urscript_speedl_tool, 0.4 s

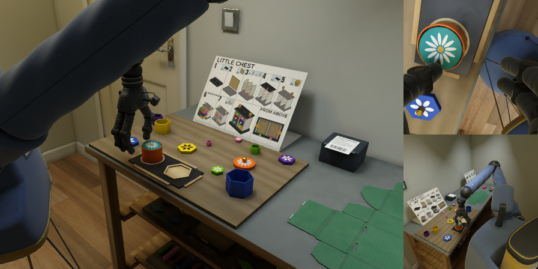R -193 441 891, 0 100 1, -46 1 -89, 73, tips 0 -48 176, 15 47 178, -15 47 178. Base. Camera 545, 1 42 91, 100 -2 0

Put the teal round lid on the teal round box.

speedl(in_tool([0.000, 0.002, 0.020, 0.00, 0.00, 0.00]), a=5)
rq_move(133)
set_thumb([0.000, 0.000, 0.000])
set_index([0.000, 0.000, 0.000])
set_middle([0.000, 0.000, 0.000])
set_base([0.000, 0.000, 0.000])
